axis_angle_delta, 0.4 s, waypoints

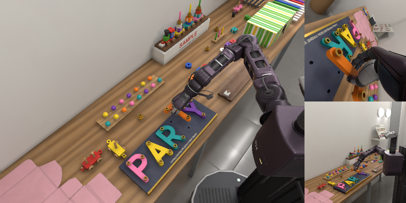R 392 -265 111, 21 -15 -97, 68 74 3, 17, tips 12 22 104, 21 52 106, 6 53 105, -8 36 47, -18 35 43. Base. Camera 486 366 994, 2 -61 -79, -100 -3 -1

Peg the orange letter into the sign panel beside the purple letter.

position: -2.6 1.0 -4.1; rotation: -0.05 0.68 0.73 0.7; gripper: 0.2; thumb: 0.2 1.5 -0.4; index: -0.2 -0.9 -0.3; middle: -0.1 -0.6 -0.2; ring: 0.0 0.0 0.0; little: 0.0 0.0 0.0
